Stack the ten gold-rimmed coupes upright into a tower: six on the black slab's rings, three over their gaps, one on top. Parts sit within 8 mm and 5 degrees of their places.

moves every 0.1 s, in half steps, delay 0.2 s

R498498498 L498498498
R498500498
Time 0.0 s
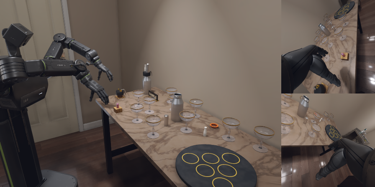C521 R443604505500600500596500471080t513490603i518589604m503590605r489590602l476588586e369549456 L431609619500600500404500529081t513510603i518411604m503410605r489410602l476412586e345542658

hold
Re504494499 L498500498e506490501
Re506490499 Le510482500
Re506484499 Le512474500
Re508484499 Le514472500
Re508480501 Le516470502
Re510478500 Le519468503
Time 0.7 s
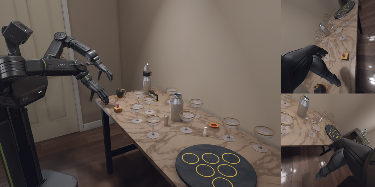C521 R443604505500600500596500471080t513490603i518589604m503590605r489590602l476588586e370547456 L431609619500600500404500529081t513510603i518411604m503410605r489410602l476412586e347538658

Re510476500 L496500499e521466503
Re512476500 Le523468505
R496502499e512476500 Le523470507
Re512476502 Le524476511
Re512474502 Le522480513
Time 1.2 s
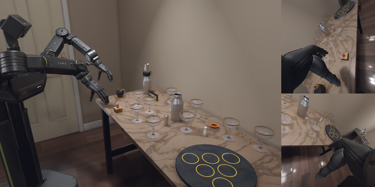C521 R442604505500600500596500471080t513490603i518589604m503590605r489590602l476588586e372541456 L431610619500600500404500529081t513510603i518411604m503410605r489410602l476412586e351531659

Re512474502 Le522484515
R498498498e513474504 Le521488517
R498498498e513474504 Le519492517
Re513476504 Le519494515
Re511476504 Le516494514
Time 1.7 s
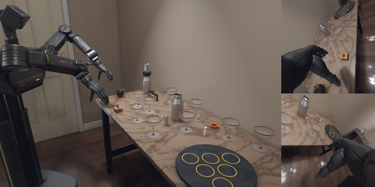C521 R442605506500600500596500471080t513490603i518589604m503590605r489590602l476588586e374535456 L431610619500600500404500529081t513510603i518411604m503410605r489410602l476412586e355527662

Re511478504 Le516494512
Re511482504 Le514494510
Re509484505 L498496498e511494508
Re507488503 L498496498e509496507
R498496498e505490503 Le509496505
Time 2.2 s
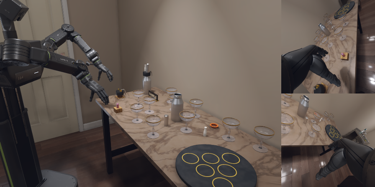C521 R442605506500600500596500471080t513490603i518589604m503590605r489590602l476588586e376530457 L431609619500600500404500529081t513510603i518411604m503410605r489410602l476412586e358525665

Re505492503
hold
hold
hold
hold
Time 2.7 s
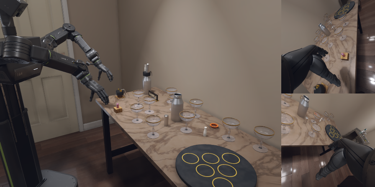C521 R443604506500600500596500471080t513490603i518589604m503590605r489590602l476588586e377529457 L431609619500600500404500529081t513510603i518411604m503410605r489410602l476412586e359525665

B502499503
B505496510
B510492520
B516488529
B521485538
B525482546
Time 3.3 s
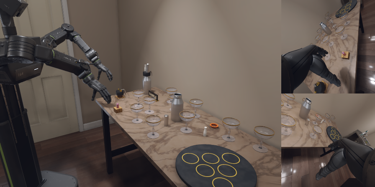C521 R447604509500600500597500477080t513490603i518589604m503590605r489590602l476588586e385529457 L430609622500600500403500524081t513510603i518411604m503410605r489410602l476412586e356525664

R498500498 B529480554
B534477561
B537475567
B539474572
B542473576
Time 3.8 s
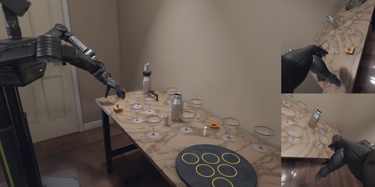C521 R468604526500600500600500500080t513490603i518589604m503590605r489590602l476588586e416529460 L425609632500600500400500500081t513510603i518411604m503410605r489410602l476412586e344525656

B544471579
B545470581
B545470582
B545470581
B544471580
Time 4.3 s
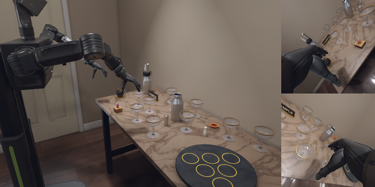C521 R486604551500600500596500527080t513490603i518589604m503590605r489590602l476588586e456529476 L416609641500600500404500473081t513510603i518411604m503410605r489410602l476412586e330525642

B543472577
B541473574
B538475569
B534477563
B531479556
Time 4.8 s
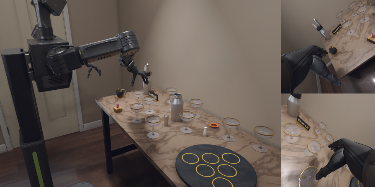C521 R497604584500600500583500555080t513490603i518589604m503590605r489590602l476588586e490529501 L403609649500600500417500445081t513510603i518411604m503410605r489410602l476412586e322525624

B527481550
B522484542
B517487533
B513490524
B508494514
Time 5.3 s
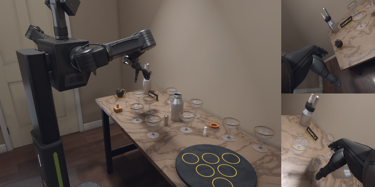C521 R499604602500600500574500567080t513490603i518589604m503590605r489590602l476588586e506529521 L396609651500600500426500433081t513510603i518411604m503410605r489410602l476412586e319524613

B503498505
hold
hold
hold
hold
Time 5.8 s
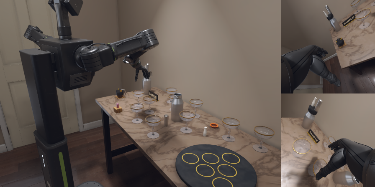C521 R498604604500600500572500569080t513490603i518589604m503590605r489590602l476588586e508529524 L394609651500600500428500431081t513510603i518411604m503410605r489410602l476412586e319524611

hold
Rt500499500i500502500
Rt500493497i500508496m500505498r500502499
Rt499487493i500511494m500512494r500508496l500504497
Rt500483489i500517489m500516490r500512493l499509493
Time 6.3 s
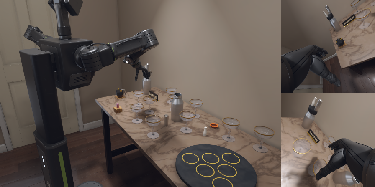C521 R499604604500600500572500569080t512488603i518590604m503591605r489590602l476588586e508529524 L394609651500600500428500431081t513510603i518411604m503410605r489410602l476412586e319525611

Rt499486489i500516489m500515488r500518488l498515486
Rt499491492i500512490m500510491r500513490l498513488
Ri500508492r500508493
Rt500498498i500506494r500503497
Rt501500499i500500499m500500501r500499500
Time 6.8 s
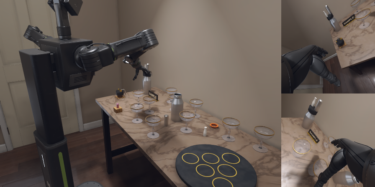C521 R499604604500600500572500569080t511469590i518608592m503610591r489609589l475601575e508529524 L394609651500600500428500431081t513510603i518411604m503410605r489410602l476412586e319525611

R497504505500496500500t501506505i500492506m500494505r500494505l501496504
R494514515502488500500t501511508m500489508r500490508
R490530530502478498500t501509508i500493505m500494504r500495504
R489542544504468497500t500502502i500495504m500495504r500495503
R486550553504464497500t500498499e490562528
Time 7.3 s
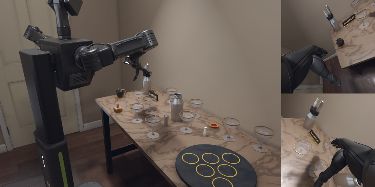C521 R498608608501600500566500575080t513478597i517602596m503602597r489602595l476597579e508531525 L394609651500600500428500431081t513510603i518411604m503410605r489410602l476412586e319525611

R484554557506462497500t500499499
R484558555506460497500t500502501
R484560555506460497500t500502501i500498501m500499501e478572530
R484562555506460499500t500502501i500499500m500499500e474578530
R484568557506462499500t500501501e464574532
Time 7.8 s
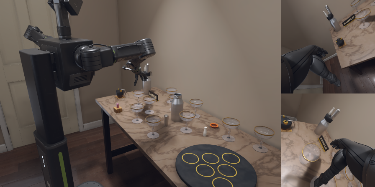C521 R495619620502600502544497590080t513478597i517599599m503600600r489600596l476596579e504544532 L394609651500600500428500431081t513510603i518411604m503410605r489410602l476412586e319525611

R487566550508466499500i500501499m500500499
R488558540506472499500
R492542526506480499500m500501500
R494524513
R498510502502496500500
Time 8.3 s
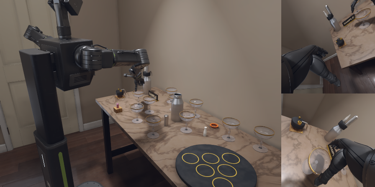C521 R492632631501600506521494597080t513480598i517599598m503599599r489600596l476596579e497557538 L394609651500600500428500431081t513510603i518411604m503410605r489410602l476412586e319524611

hold
hold
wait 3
R499496494
R499496492
hold
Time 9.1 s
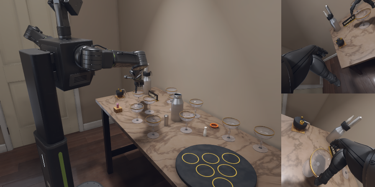C521 R492634631501600507520493598080t513480598i517599598m503600599r489600596l476596579e496558538 L394609651500600500428500431081t513510603i518411604m503410605r489410602l476412586e319525611

hold
hold
R502512498
R502524498
R502534498
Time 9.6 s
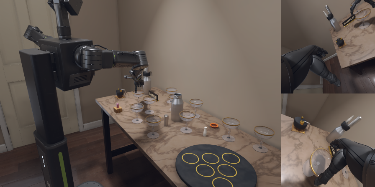C521 R492634631501600507520493598080t513480598i517599598m503600599r489600596l476596579e496558538 L394609651500600500428500431081t513510603i518411604m503410605r489410602l476412586e319524611

R501534496
R501528496
R499518496
hold
R497502496
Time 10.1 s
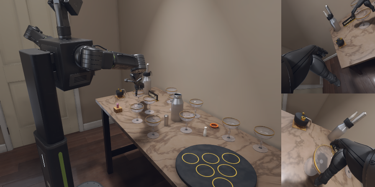C521 R492641631501600507520493598080t513480598i517599598m503600599r489600596l476596579e494563539 L394609651500600500428500431081t513510603i518411604m503410605r489410602l476412586e319524611

hold
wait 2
Rt492502501i501497503m500494503r500493503
Rt493510504i501491503m500491502r499491503
Rt494510504i502491504m499491502r498491503
Rt498512504i501491504m499491502r498491503
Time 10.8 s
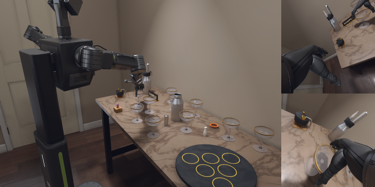C521 R492641631501600507520493598080t509481599i518599600m503597601r489596597l476596579e493564539 L394609651500600500428500431081t513510603i518411604m503410605r489410602l476412586e319525611

Rt501519505i501491503m499493502r499491502
Rt500522505m500493502r500491502
Rt500522504i500492502m500491501r500491501
Rt500522504r499491501
hold
hold
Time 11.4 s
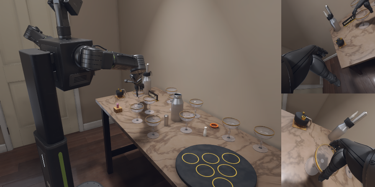C521 R492641631501600507520493598080t506490602i520590603m502590603r486586600l476596579e493564539 L394609651500600500428500431081t513510603i518411604m503410605r489410602l476412586e319525611

R499484496t499518503
R501464496e512470498
R503428491
R506398483500504500500
R509378468500508500500
R515374453500512500500e552412456
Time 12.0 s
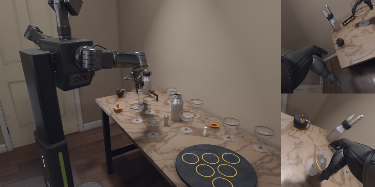C521 R492631630501600507520493598080t505490602i520590603m502590603r486586600l476596580e498556537 L394609651500600500428500431081t513510603i518411604m503410605r489410602l476412586e319524611

R524384434500516500500e554416441
R531398414500522500500e554420427
R539418397500526500500
R543438384500528500500
R546456376498530500500
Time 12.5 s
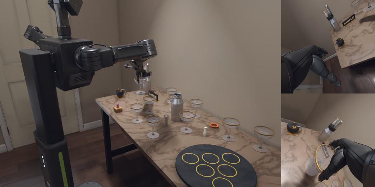C521 R498608616503600507533492594080t505490602i520590603m502590603r486586600l476596580e510538523 L394609651500600500428500431081t513510603i518411604m503410605r489410602l476412586e319524611

R549470371498532502500e539474397
R549480369498534500500e532480394
R551488369498534500500e526488393
R549494369498534500500e521496388
R551496369500534500500e515500384
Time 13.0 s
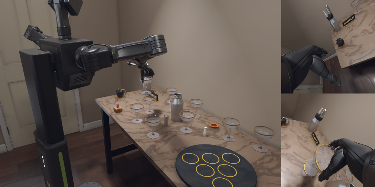C521 R509602589504600506555493584080t505490602i520590603m502590603r486586600l476596580e519533499 L394609651500600500428500431081t513510603i518411604m503410605r489410602l476412586e319525611

R551500367500534500500e507506384
R551502367498534500500e500510381
R551504369498532500500e492514380
R549504369498532500500e484516379
R549506369498534500500e475520378
